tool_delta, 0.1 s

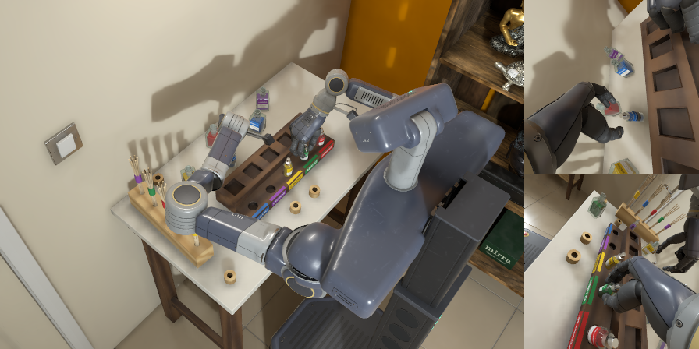R 152 1312 1073, 1 100 0, -78 0 -63, 20, tips 16 29 124, 23 63 125, 6 66 125, -9 40 62, -21 40 56. L -75 1269 1067, -25 97 5, -18 1 -98, 50, tips 15 -15 124, 24 -79 126, 6 -79 125, -10 -41 66, -21 -39 59. Base. Camera 1382, 1 80 60, 100 -1 0

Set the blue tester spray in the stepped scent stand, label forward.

R500500497500500500485t500508498i500497500m499495499r499500497l500501498 L500500500500500500499t500500500i500499500m500500500r500500500l500500500 B500500500
